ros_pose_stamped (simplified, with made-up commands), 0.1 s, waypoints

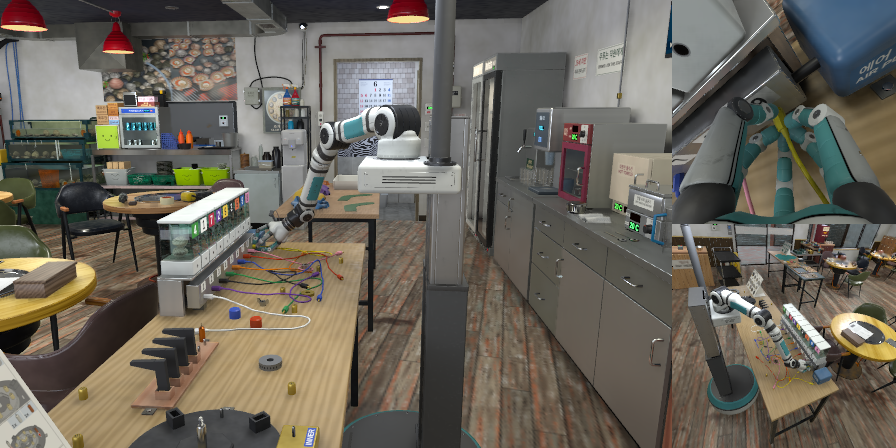R 636 -461 866, 79 2 -61, -61 -1 -79, 16, tips 0 -25 147, 13 -3 142, 6 9 142, -6 10 142, -13 -2 142. Base. Camera 50 1639 1418, 12 -97 -21, -99 -12 -1
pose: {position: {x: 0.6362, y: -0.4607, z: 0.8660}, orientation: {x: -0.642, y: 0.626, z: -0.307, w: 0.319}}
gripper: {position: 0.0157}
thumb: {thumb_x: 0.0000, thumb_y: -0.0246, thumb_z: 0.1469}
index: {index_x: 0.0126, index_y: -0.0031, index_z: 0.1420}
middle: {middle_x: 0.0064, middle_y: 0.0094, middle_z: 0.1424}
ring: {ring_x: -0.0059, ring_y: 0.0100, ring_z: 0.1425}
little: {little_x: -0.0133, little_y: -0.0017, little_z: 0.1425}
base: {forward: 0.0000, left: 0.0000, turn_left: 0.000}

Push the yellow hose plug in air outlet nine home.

pose: {position: {x: 0.6440, y: -0.4600, z: 0.8678}, orientation: {x: -0.641, y: 0.623, z: -0.315, w: 0.319}}
gripper: {position: 0.0000}
thumb: {thumb_x: 0.0000, thumb_y: -0.0247, thumb_z: 0.1470}
index: {index_x: -0.0033, index_y: 0.0011, index_z: 0.1322}
middle: {middle_x: -0.0029, middle_y: -0.0037, middle_z: 0.1325}
ring: {ring_x: 0.0027, ring_y: -0.0028, ring_z: 0.1327}
little: {little_x: 0.0039, little_y: 0.0023, little_z: 0.1320}
base: {forward: 0.0002, left: 0.0000, turn_left: 0.000}
